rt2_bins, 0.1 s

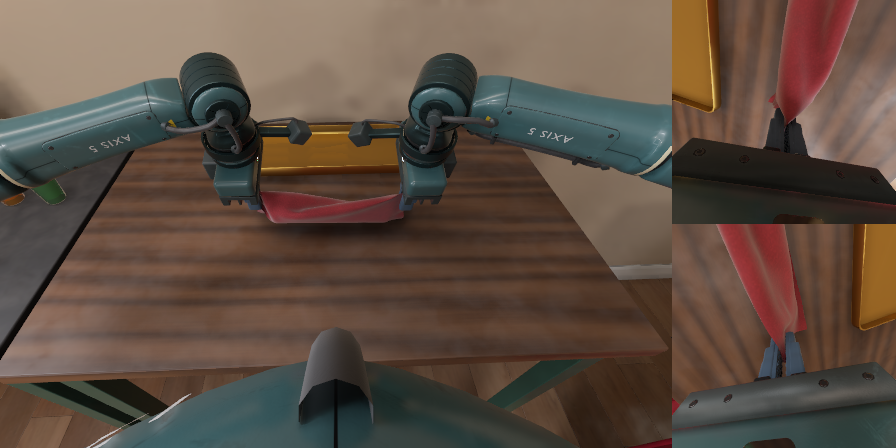R 489 -115 73, 24 0 -97, 97 2 24, 7. L 486 132 75, 24 2 -97, -97 -4 -24, 3. Base. Head 0 48. Camera 108 0 436, 67 0 -74, 0 -100 0

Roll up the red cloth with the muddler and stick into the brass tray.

0 134 129 128 128 124 128 240 135 129 128 128 125 128 255 128 128 128 128 128
